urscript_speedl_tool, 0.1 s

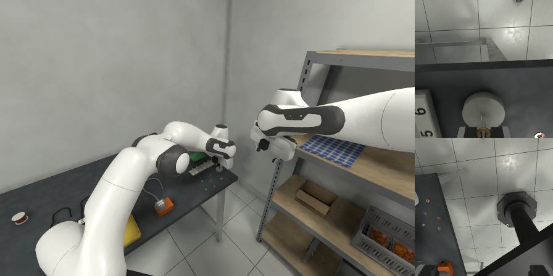R 258 429 586, -9 100 2, 53 6 -85, 80. L 79 699 836, 0 100 0, 60 0 -80, 12. Camera 739, 0 51 86, 100 0 0

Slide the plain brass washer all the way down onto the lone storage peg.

speedl(in_tool([0.000, 0.000, 0.000, 0.00, 0.00, 0.00]), a=5) # right
rq_move(0) # right
speedl(in_tool([0.006, -0.007, 0.035, 0.00, 0.00, 0.00]), a=5) # left
rq_move(220) # left
